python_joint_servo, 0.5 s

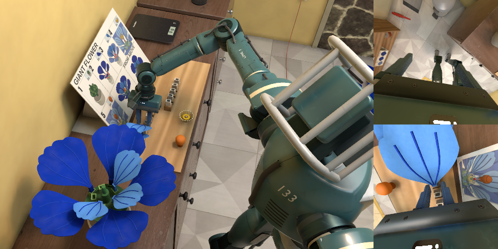R joints 94 89 -121 91 103 -58 -69, 359 -509 63, 9 19 -98, 90 -43 0, 26. L joints 105 56 -90 113 -78 98 -122, 407 235 298, 0 0 -100, 0 -100 0, 110. Torso joints 437. Base. Camera 467 447 1242, -17 -61 -78, -98 21 5
right.servo_j([1.632, 1.558, -2.107, 1.591, 1.790, -1.005, -1.205])
right.gripper.move(0.026)
left.servo_j([1.830, 0.982, -1.574, 1.977, -1.354, 1.707, -2.131])
left.gripper.move(0.110)
torso.move(0.437)
base.move(0.000, 0.000, 0.000)

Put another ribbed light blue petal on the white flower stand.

right.servo_j([1.609, 1.543, -2.119, 1.576, 1.803, -0.969, -1.216])
